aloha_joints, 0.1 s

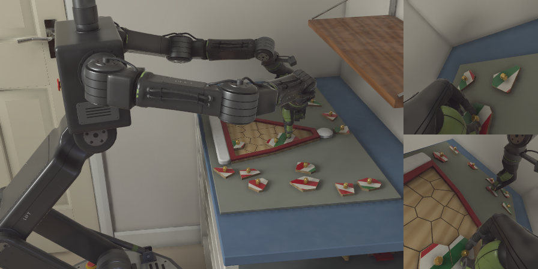R joints 82 29 -93 68 113 -53 -47, 576 -81 40, 0 0 -100, 25 97 0, 5, tips 15 31 124, 16 58 126, 7 44 65, -10 43 57, -21 41 52. L joints 69 19 -64 55 30 -76 64, 690 215 31, 0 0 -100, -86 -51 0, 4, tips 15 -32 124, 16 -58 126, 6 -44 74, -10 -41 66, -21 -39 59. Torso joints 344. Base. Camera -10 -1425 757, 20 87 -44, 97 -25 -4
[1.202, 0.337, -1.109, 0.962, 0.525, -1.321, 1.122, 0.04, 0.015, -0.032, 0.124, 0.016, -0.058, 0.126, 0.006, -0.044, 0.074, -0.010, -0.041, 0.066, -0.021, -0.039, 0.059, 1.439, 0.503, -1.625, 1.184, 1.967, -0.921, -0.813, 0.05, 0.015, 0.031, 0.124, 0.016, 0.058, 0.126, 0.007, 0.044, 0.065, -0.010, 0.043, 0.057, -0.021, 0.041, 0.052, 0.344, 0.000, 0.000, 0.000]

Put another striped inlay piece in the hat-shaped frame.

[1.200, 0.337, -1.110, 0.961, 0.524, -1.318, 1.123, 0.00, 0.015, -0.036, 0.124, 0.017, -0.054, 0.126, 0.006, -0.043, 0.074, -0.010, -0.041, 0.066, -0.021, -0.039, 0.059, 1.476, 0.518, -1.615, 1.209, 1.972, -0.954, -0.790, 0.15, 0.015, 0.027, 0.124, 0.015, 0.067, 0.126, 0.007, 0.045, 0.068, -0.010, 0.043, 0.059, -0.021, 0.040, 0.055, 0.346, 0.000, 0.000, 0.000]
